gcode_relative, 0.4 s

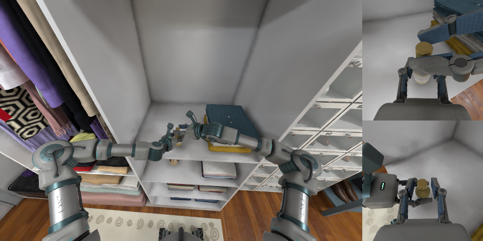R 546 14 149, 51 72 -46, 82 -58 1, 40. L 554 15 91, 79 -44 -43, -49 -87 0, 41. Base. Head 0 41. Camera 79 -1 630, 75 0 -66, 0 -100 0

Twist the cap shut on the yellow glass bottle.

T1 G91 G1 X0.6 Y2.9 Z-0.1
T2 G91 G1 X-0.1 Y0.4 Z0.0 A0.0 B0.0 C0.0 S31.9
